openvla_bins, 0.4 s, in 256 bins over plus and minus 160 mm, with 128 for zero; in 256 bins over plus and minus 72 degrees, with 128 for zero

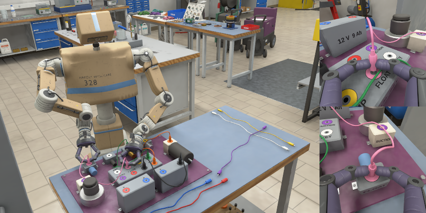R -349 273 1421, 25 81 -54, -96 14 -23, 7, tips 0 -13 129, 0 11 131. L -154 278 1372, -23 63 -75, -97 -7 24, 5, tips 0 12 130, 0 -10 131. Base. Camera 906, -4 -90 -44

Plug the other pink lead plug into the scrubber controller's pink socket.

128 128 128 128 128 128 0 128 128 128 128 128 128 129 128 128 128 128 128 0 128 128 128 128 128 128 128 128 128
